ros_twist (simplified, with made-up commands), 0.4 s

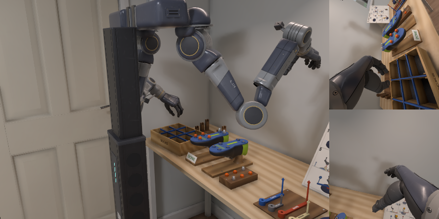R 519 -266 515, 23 54 -81, 97 -7 23, 96, tips 15 -12 123, 21 106 124, 4 106 125, -13 107 122, -28 104 102. L 299 356 206, 42 17 -89, -53 85 -8, 22, tips 15 -28 124, 23 -65 126, 7 -65 125, -10 -40 66, -22 -39 60. Base. Camera -432 -1042 664, 41 87 -26, 90 -43 -4

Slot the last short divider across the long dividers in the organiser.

right_twist: {linear: {x: 0.002, y: 0.000, z: -0.001}, angular: {x: 0.00, y: 0.00, z: 0.00}}
right_gripper: {position: 0.096}
right_thumb: {thumb_x: 0.000, thumb_y: 0.000, thumb_z: 0.000}
right_index: {index_x: 0.000, index_y: 0.000, index_z: 0.000}
right_middle: {middle_x: 0.000, middle_y: 0.000, middle_z: 0.000}
right_ring: {ring_x: 0.000, ring_y: 0.000, ring_z: 0.000}
right_little: {little_x: 0.000, little_y: 0.000, little_z: 0.000}
left_twist: {linear: {x: -0.003, y: -0.001, z: 0.013}, angular: {x: 0.00, y: 0.01, z: 0.02}}
left_gripper: {position: 0.022}
left_thumb: {thumb_x: 0.000, thumb_y: 0.000, thumb_z: 0.000}
left_index: {index_x: 0.000, index_y: 0.000, index_z: 0.000}
left_middle: {middle_x: 0.000, middle_y: 0.000, middle_z: 0.000}
left_ring: {ring_x: 0.000, ring_y: 0.000, ring_z: 0.000}
left_little: {little_x: 0.000, little_y: 0.000, little_z: 0.000}
cmd_vel: {linear: {x: 0.000, y: 0.000}, angular: {z: 0.000}}
